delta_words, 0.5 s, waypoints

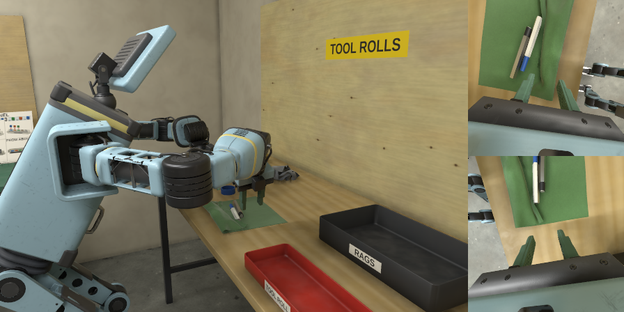R 43 402 1051, -4 94 33, 92 -10 39, 45. L -94 423 1253, 23 94 -26, -94 14 -32, 46. Base. Camera 501, -1 24 97, 100 2 0

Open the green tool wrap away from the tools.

R right 0 L left 19 up 15 away 65 tipaway 1 ccw 4 tipleft 8 close 5 B500500500
